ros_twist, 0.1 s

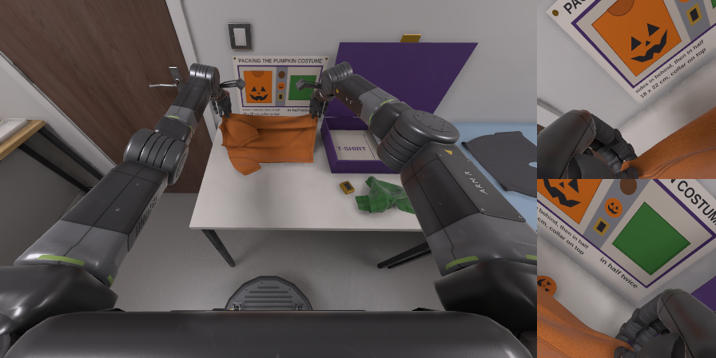R 738 -189 983, 0 -1 -100, 100 -1 0, 0, tips 17 46 122, 21 59 126, 3 53 125, -13 49 122, -28 51 110. L 743 172 983, 0 0 -100, -100 0 0, 0, tips 16 -47 121, 22 -59 126, 5 -55 124, -12 -51 122, -28 -53 109. Base. Head 0 52. Camera 77 0 1421, 60 0 -80, 0 -100 0

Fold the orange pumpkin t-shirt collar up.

right_twist: {linear: {x: -0.004, y: 0.002, z: -0.003}, angular: {x: 0.00, y: 0.00, z: 0.00}}
right_gripper: {position: 0.000}
right_thumb: {thumb_x: 0.000, thumb_y: 0.000, thumb_z: 0.000}
right_index: {index_x: 0.000, index_y: 0.000, index_z: 0.000}
right_middle: {middle_x: 0.000, middle_y: 0.000, middle_z: 0.000}
right_ring: {ring_x: 0.000, ring_y: 0.000, ring_z: 0.000}
right_little: {little_x: 0.000, little_y: 0.000, little_z: 0.000}
left_twist: {linear: {x: 0.000, y: 0.000, z: 0.000}, angular: {x: 0.00, y: 0.00, z: 0.00}}
left_gripper: {position: 0.000}
left_thumb: {thumb_x: 0.000, thumb_y: 0.000, thumb_z: 0.000}
left_index: {index_x: 0.000, index_y: 0.000, index_z: 0.000}
left_middle: {middle_x: 0.000, middle_y: 0.000, middle_z: 0.000}
left_ring: {ring_x: 0.000, ring_y: 0.000, ring_z: 0.000}
left_little: {little_x: 0.000, little_y: 0.000, little_z: 0.000}
cmd_vel: {linear: {x: 0.000, y: 0.000}, angular: {z: 0.00}}
head: {pan: 0.00, tilt: 0.00}
